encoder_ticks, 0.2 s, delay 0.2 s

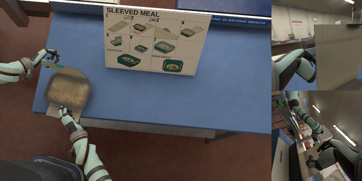R joints 101 106 -103 139 -51 -19 133, 479 -195 1001, 65 34 -68, 33 69 65, 13, tips 26 26 93, 13 67 96, 5 36 71. L joints 82 30 -46 85 52 -60 100, 670 -73 1013, 23 -69 -68, -96 -6 -26, 0, tips 14 -33 90, 16 -43 91, 5 -37 57. Torso joints 170. Base. Camera 364 -505 1963, 28 8 -96, 30 -95 1
3199,3251,881,3635,1463,1832,3562,13,26,26,93,13,67,96,5,36,71,2984,2388,1521,3013,2637,1369,3191,0,14,-33,90,16,-43,91,5,-37,57,170,0,0,2048

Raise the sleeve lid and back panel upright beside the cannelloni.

3200,3251,881,3635,1463,1833,3562,21,48,87,62,21,116,86,4,125,90,2984,2388,1521,3013,2636,1368,3192,0,15,-35,90,17,-41,90,5,-37,57,170,0,0,2048
